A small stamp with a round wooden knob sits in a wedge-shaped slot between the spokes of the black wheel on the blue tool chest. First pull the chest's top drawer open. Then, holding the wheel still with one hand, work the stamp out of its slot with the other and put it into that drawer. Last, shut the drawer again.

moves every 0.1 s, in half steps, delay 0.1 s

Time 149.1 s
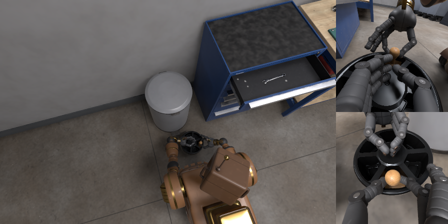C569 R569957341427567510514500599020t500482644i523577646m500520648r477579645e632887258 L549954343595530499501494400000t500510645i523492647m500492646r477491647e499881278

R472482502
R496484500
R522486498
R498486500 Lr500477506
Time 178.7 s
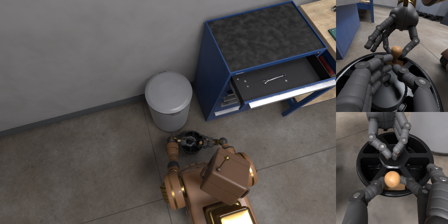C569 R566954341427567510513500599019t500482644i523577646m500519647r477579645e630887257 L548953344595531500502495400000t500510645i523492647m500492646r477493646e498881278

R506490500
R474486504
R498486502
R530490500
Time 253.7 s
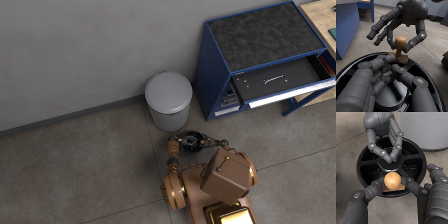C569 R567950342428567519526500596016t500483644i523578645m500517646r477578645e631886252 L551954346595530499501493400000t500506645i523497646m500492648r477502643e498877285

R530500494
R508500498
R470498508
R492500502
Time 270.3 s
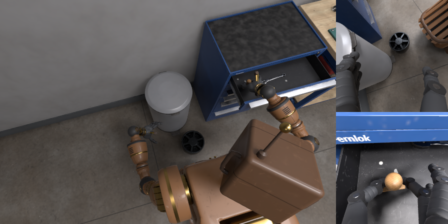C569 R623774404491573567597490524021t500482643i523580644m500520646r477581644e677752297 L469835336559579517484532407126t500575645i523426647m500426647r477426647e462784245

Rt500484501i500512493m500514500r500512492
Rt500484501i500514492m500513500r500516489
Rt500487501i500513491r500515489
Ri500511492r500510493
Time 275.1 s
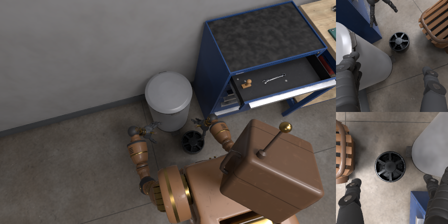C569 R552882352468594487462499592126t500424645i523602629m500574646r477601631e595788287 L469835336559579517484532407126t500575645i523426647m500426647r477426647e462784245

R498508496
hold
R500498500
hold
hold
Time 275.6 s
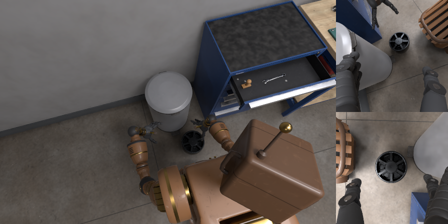C569 R552883351469594487462500593126t500424645i523602629m500574646r477601631e595788288 L469835336559579517484532407126t500575645i523426647m500426647r477426647e462784245

Ri500499501r500501499
Ri500492506r500494504
Ri500482512r500484511
Ri500480513r500478513
Ri500479511
Rr500493503
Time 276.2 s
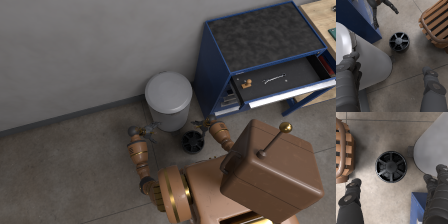C569 R552883351469594487462500593126t500424645i523585641m500574646r477580645e595788288 L469835336559579517484532407126t500575645i523426647m500426647r477426647e462784245

Rr500500499
Ri500497501r500503497
Rr500505497
R500502500 L500500500
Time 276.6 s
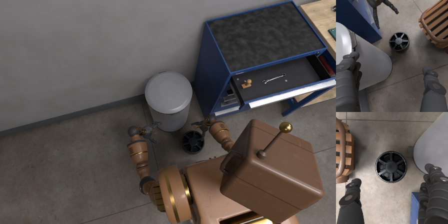C569 R552883351469594487462500593126t500424645i523574646m500574646r477572649e595788288 L469835336559579517484532407126t500575645i523426647m500426647r477426647e462784245

R500508500e500508500 L500508500e500508500
R500516500e500518498 L502516500e500518500
R500526500e500528498 L502526500e500528500
R500532500e500536498 L500532500e498534500
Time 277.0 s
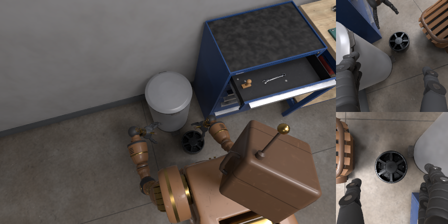C569 R552887351469594487462500593126t500424645i523574646m500574646r477572649e595791288 L469838336559579517484532407126t500575645i523426647m500426647r477426647e462788245

R500540500e500540500 L500540500e500540500
R500548500e500540504 L500548500e500542502
R500552500e498540506 L500552500e502542502
R500546500e500540502 L500546500e500542500
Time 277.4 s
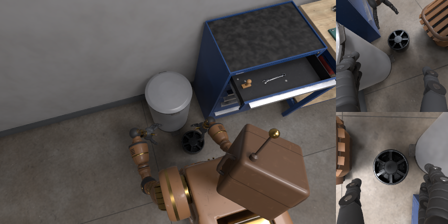C569 R552897351469594487462500593126t500424645i523574646m500574646r477572649e595800289 L469849336559579517484532407126t500575645i523426647m500426647r477426647e463797245

R500540500e500542498 L500540500e500540500
R500538500e500542498 L500538498e500540500
R500540498e500542498 L500540500e500540500
R500542500e500540500 L500542500e500540500
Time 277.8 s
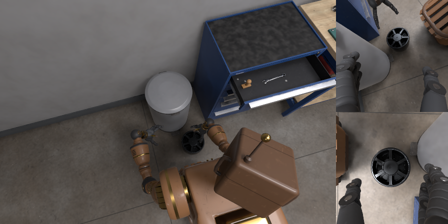C569 R552906351469594487462500593126t500424645i523574646m500574646r477572649e595809289 L469858336559579517484532407126t500575645i523426647m500426647r477426647e463806245

R500540500e500540500 L500540500e500540500
R500538500e500540498 L500536500e500540500
R500540500e500540498 L500538500e500540500
R500540500e500542498 L500540500e500540500
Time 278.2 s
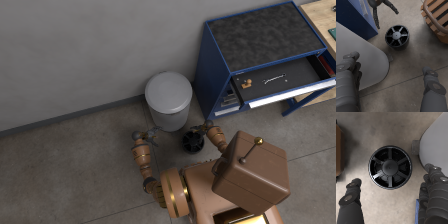C569 R552915351469594487462500593126t500424645i523574646m500574646r477572649e595818289 L469867336559579517484532407126t500575645i523426647m500426647r477426647e463815245

R500540500e500542500 L500542500e500542500
R500540500e500542498 L500540500e500542500
R500540500e500542498 L500540500e500542500
R500542500e500542500 L500542500e500542500
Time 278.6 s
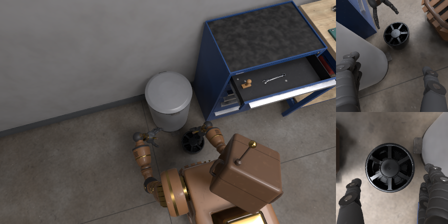C569 R552924352469594487462500593126t500424645i523574646m500574646r477572649e595827289 L469876336559579517484532407126t500575645i523426647m500426647r477426647e463824245

R500542500e500542500 L500542498e500542500
R500540500e500542500 L502540500e500542500
R502540500e500542498 L500540500e500542500
R502542500e500542498 L500540500e500542500
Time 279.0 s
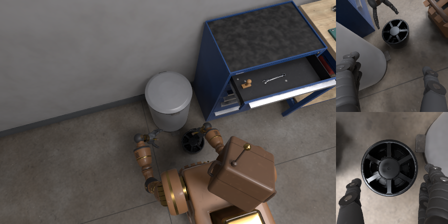C569 R552934351469594487462500593126t500424645i523574646m500574646r477572649e595836289 L469885336559579517484532407126t500575645i523426647m500426647r477426647e463833245

R500542500e500542498 L500542500e500542500
R500540500e500542498 L500540500e500542500
R500540500e500542498 L500540500e500542500
R500542500e500542500 L500540500e500542500
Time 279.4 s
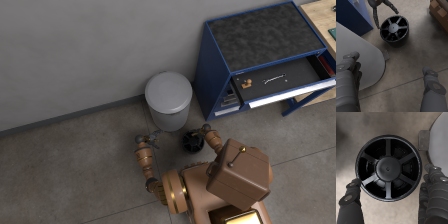C569 R552943352469594487462500593126t500424645i523574646m500574646r477572649e595845289 L469894336559579517484532407126t500575645i523426647m500426647r477426647e463842245

R500538500e500542496 L500538498e498542500
R500530500e500544492 L500532498e496540498
R500522498e500534492 L500522500e496532498
R500512500e500518496 L500512500e498518500
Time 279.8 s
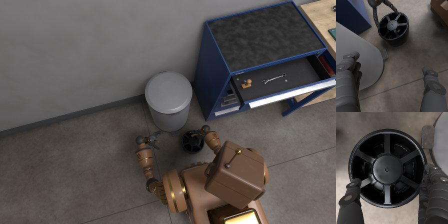C569 R552950351469594487462500593126t500424645i523574646m500574646r477572649e595854288 L469901336559579517484532407126t500575645i523426647m500426647r477426647e462851245

hold
hold
hold
R500502500
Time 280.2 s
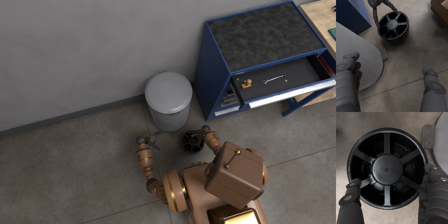C569 R552950352469594487462500593126t500424645i523574646m500574646r477572649e595855288 L469902336559579517484532407126t500575645i523426647m500426647r477426647e462851245

hold
R498506498
R492520496
R488536494500498500500
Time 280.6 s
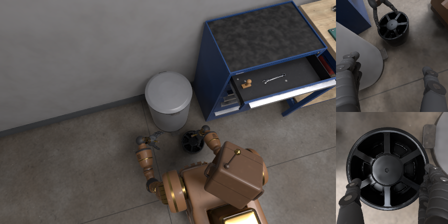C569 R551952351469594487462500593126t500424645i523574646m500574646r477572649e594854289 L469902336559579517484532407126t500575645i523426647m500426647r477426647e462852245

R486542494
R486538494
R488532494
R490528496
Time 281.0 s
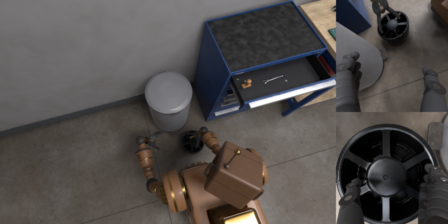C569 R548961350469594486461500592126t500424645i523574646m500574646r477572649e591852296 L469902336559579517484532407126t500575645i523426647m500426647r477426647e462852245

R492526498
R494522498
R496512498r500504497
R500504498r500503497
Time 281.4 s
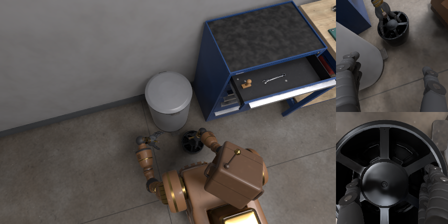C569 R546965349469594487461500592126t500424645i523574646m500574646r477573649e589849302 L469902336559579517484532407126t500575645i523426647m500426647r477426647e462852245

Rr500504496
Rt500505500i500494501m500494501r500497497
R500500500i500494500m500494500r500496498
Rr500495500
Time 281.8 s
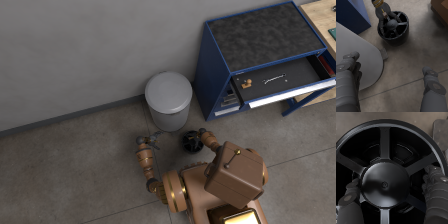C569 R547966349469594487461500592124t500428646i523571646m500569647r477571646e589849302 L469902336559579517484532407126t500575645i523426647m500426647r477426647e462852245

Rt500503499i500495500m500496499r500494500
Rt500503500i500493501m500496500r500494501
Rt500503500i500493501m500495500r500495500
Rt500503500i500493501m500495500r500495500
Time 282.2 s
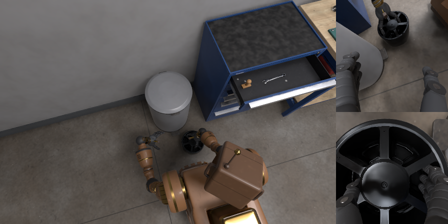C569 R547966350469594487462500592114t500432645i523568646m500564647r477563647e589849302 L469902336559579517484532407126t500575645i523426647m500426647r477426647e462852245

Rt500503500i500493501m500495500r500496500
Rt500503500i500493501m500495500r500495500
Rt500503500i500492501m500495500r500495500
Rt500498500m500495500
Rt500498500i500492501m500495500r500495500
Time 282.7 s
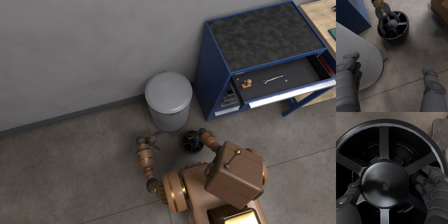C569 R547966350469594487462500592106t500433645i523566645m500556646r477557647e589849302 L469902336559579517484532407126t500575645i523426647m500426647r477426647e462852245

Ri500492501m500495500r500495500
Ri500491501m500495500r500495500
Rm500495500r500495500
Ri500491501m500495500r500495500
Ri500491501m500495500r500501500
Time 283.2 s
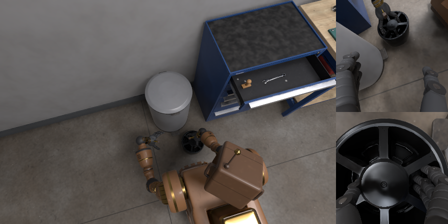C569 R547966350469594487462500593102t500431645i523564645m500551646r477551647e589849302 L469902336559579517484532407126t500575645i523426647m500426647r477426647e462852245

Rm500495500
Ri500491502m500495500r500502500
Ri500490502m500495500
Rm500495500
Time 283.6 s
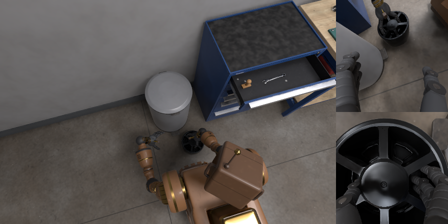C569 R547966350469594487462500593096t500431645i523564645m500545646r477553647e589849302 L469902336559579517484532407126t500575645i523426647m500426647r477426647e462852245

Ri500496501m500495500
Rm500495500
Rm500495500
Rt500509501i500494502m500499500r500498500
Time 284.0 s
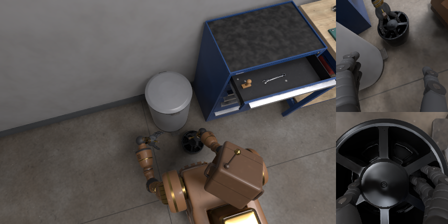C569 R547966350469594487462500593092t500431645i523564645m500540646r477553647e589849302 L469902336559579517484532407126t500575645i523426647m500426647r477426647e462852245

Rt500523502i500487503m500492500r500491501
Rt500536501i500479503m500485498r500484500
Rt500541499i500473503m500478497r500480500
R498498500500498500500t500538499i500472503m500477496r500483500
Ri500472502m500476496r500486500
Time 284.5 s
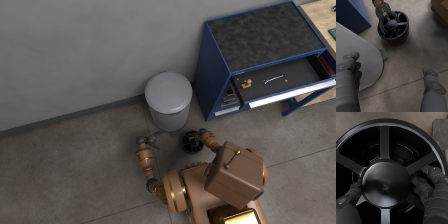C569 R547966349469594488462499593086t500438645i523564645m500542647r477547646e589850301 L469902336559579517484532407126t500575645i523426647m500426647r477426647e462852245

R498494502
R498478502
R498462502
R498450504
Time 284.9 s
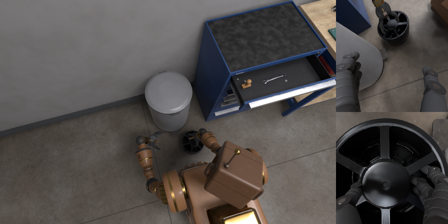C569 R547964349469594487462500592086t500438645i523564645m500542647r477546646e590852296 L469902336559579517484532407126t500575645i523426647m500426647r477426647e462852245

R500446504
R502464502
hold
hold
